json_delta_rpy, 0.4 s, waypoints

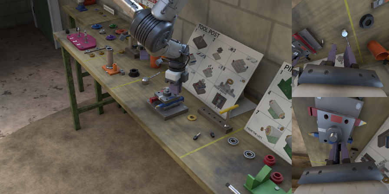R 30 -31 103, 0 0 -100, 94 34 0, 9. L 39 214 163, 0 0 -100, 61 79 0, 24. Base. Camera -717 -904 818, 47 69 -55, 82 -57 -1

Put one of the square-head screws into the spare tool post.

{"right": {"position": {"x": -0.3, "y": 1.3, "z": 0.1}, "rotation": {"roll": 0.2, "pitch": 0.5, "yaw": -0.3}, "grip": 0.22}, "left": {"position": {"x": -0.3, "y": 0.3, "z": 0.1}}}
